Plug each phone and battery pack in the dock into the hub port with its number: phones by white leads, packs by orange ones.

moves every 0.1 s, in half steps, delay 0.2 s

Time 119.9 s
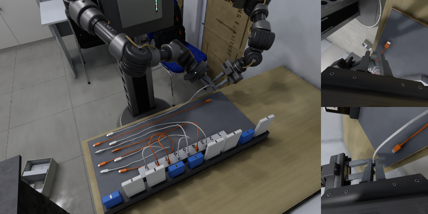C548 R555665439572563471435576502008e469599405 L559665443435576503540537416025e606588499

R519486406475494524500 L506492493498504475500
R507488403472494526500 L500500492497504474500
R498490408470494527500 L494506490497504474500
R488494414470494527500e514460504 L490514491498504475500
R483496417470492527500 L489518489498504475500
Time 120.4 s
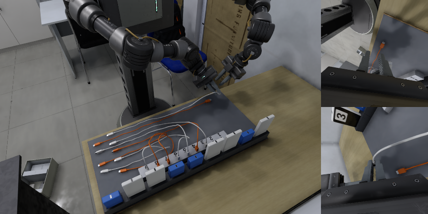C548 R559662420562569463423563487008e471590404 L562662442451587503544528414025e606583498

R476502419472492528500 L487524488498506475500
R474504420472494528500 L485528488497504474500
R473508422472494528500 L482532489497504474500
R475510425470494527500 L482534489497504474500
R480514426470494525500e504510507 L484536491498506475500e474506452
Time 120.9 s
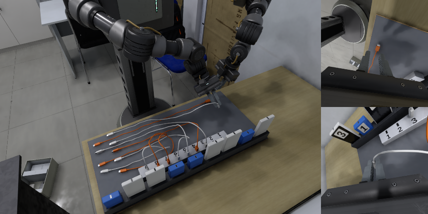C548 R554662400549571449413538470008e473583405 L559667439471596502545516412025e603583490

R487518424470492525500e500528506 L484540491499504473500e468508448
R494524420475494524500e498542508 L486540490497504474500e466504448
R503528418477494523500e501546513 L486542492496504476500e466502449
R511526428484496514500e504538516 L491540495498504483500e473506462
R517522444e501530513 L496536499e483518479
